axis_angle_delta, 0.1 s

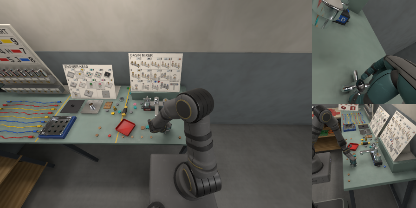R 361 84 822, 0 0 -100, 55 -84 0, 23, tips 13 15 104, 12 64 106, 5 37 62. Base. Head 0 50. Camera 16 159 1527, 64 0 -77, 0 -100 0

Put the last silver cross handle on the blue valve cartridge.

position: 0.0 0.0 0.0; gripper: 1.8; thumb: 0.0 0.4 0.0; index: 0.0 -0.5 0.0; middle: 0.0 0.0 0.0
base: 0.0 0.0 0.0
